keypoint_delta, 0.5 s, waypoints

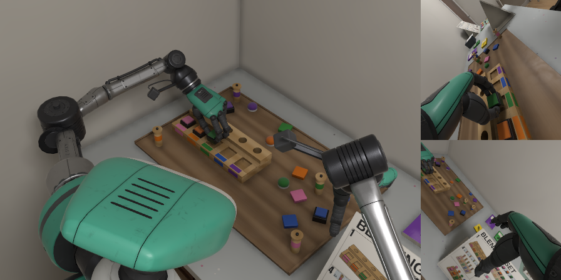R 210 649 542, 1 100 0, 52 0 85, 96, tips 15 -12 123, 21 106 124, 4 106 125, -13 107 122, -28 104 102. L -11 940 1040, 19 98 -1, -73 15 67, 30, tips 16 -25 124, 24 -69 125, 7 -71 125, -11 -43 56, -22 -42 51. Base. Camera 1009, -1 68 73, 100 2 0

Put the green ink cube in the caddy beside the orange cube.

L498510501508497489484503507t500492498i500503499m499505498r500500500l501501501 B500500500
